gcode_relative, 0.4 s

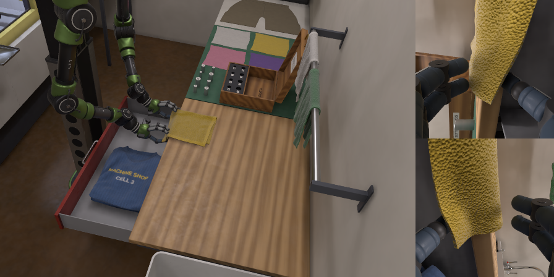R 389 -102 815, 100 6 -4, 4 0 100, 55, tips 0 -37 146, 12 35 147, -12 35 147. L 383 77 820, 100 -5 -7, -7 0 -100, 30, tips 0 23 145, 12 -25 146, -12 -23 146. Base. Camera 767 -1342 2128, -9 70 -71, 97 21 9

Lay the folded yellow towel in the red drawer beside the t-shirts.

T1 G91 G1 X-8.5 Y0.1 Z6.7 A0.0 B0.0 C0.0 S40.7
T1 M100 (thumb) 0.0 5.6 0.1
T1 M100 (index) 0.0 -5.4 0.1
T1 M100 (middle) 0.0 -5.4 0.1
T2 G91 G1 X-0.8 Y-0.2 Z2.2 A0.0 B0.0 C0.0 S16.9
T2 M100 (thumb) 0.0 -5.8 0.0
T2 M100 (index) 0.0 4.5 0.0
T2 M100 (middle) 0.0 5.3 0.0
